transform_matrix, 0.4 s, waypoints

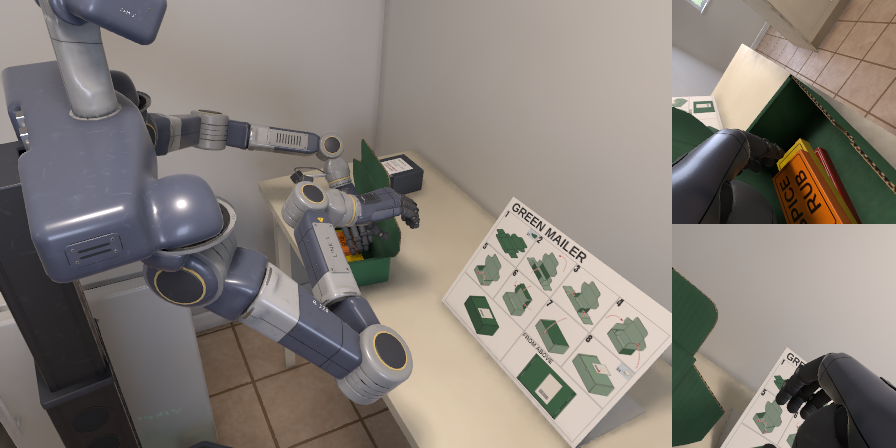R 523 -89 258, 52 -4 -85, 85 -7 53, 38, tips 15 20 124, 21 74 125, 4 74 125, -12 74 122, -28 76 109. L 559 134 67, 21 -7 -97, 30 95 0, 96, tips 15 10 124, 21 -104 125, 4 -104 126, -13 -105 122, -28 -103 103. Base. Camera -24 -754 881, 42 69 -59, 86 -51 2
right matrix: 0.085 0.847 0.524 0.523 0.996 -0.072 -0.045 -0.089 0.000 0.526 -0.850 0.258; gripper: 0.038; thumb: 0.015 0.020 0.124; index: 0.021 0.074 0.125; middle: 0.004 0.074 0.125; ring: -0.012 0.074 0.122; little: -0.028 0.076 0.109
left matrix: -0.929 0.304 0.212 0.559 0.296 0.953 -0.069 0.134 -0.223 -0.001 -0.975 0.067; gripper: 0.096; thumb: 0.015 0.010 0.124; index: 0.021 -0.104 0.125; middle: 0.004 -0.104 0.126; ring: -0.013 -0.105 0.122; little: -0.028 -0.103 0.103
base: 0.000 0.000 0.000

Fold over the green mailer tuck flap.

right matrix: 0.085 0.847 0.524 0.522 0.996 -0.072 -0.044 -0.090 0.001 0.526 -0.850 0.258; middle: 0.004 0.073 0.125; ring: -0.012 0.073 0.122
left matrix: -0.930 0.290 0.224 0.553 0.275 0.956 -0.099 0.188 -0.243 -0.031 -0.970 0.126; gripper: 0.066; thumb: 0.015 -0.009 0.125; index: 0.021 -0.086 0.125; middle: 0.004 -0.086 0.126; ring: -0.013 -0.087 0.122; little: -0.028 -0.091 0.109
